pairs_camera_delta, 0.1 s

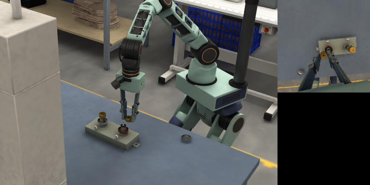R -38 87 1714, -4 87 49, -91 -24 35, 28. Base. Camera 1068, 3 -86 -50

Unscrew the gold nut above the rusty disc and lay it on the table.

position x=+23 y=+20 z=-9 rotation rx=-0.1 ry=+2.2 rz=+1.3 grip=-11 | base forward=+0 left=+0 turn_left=+0.0
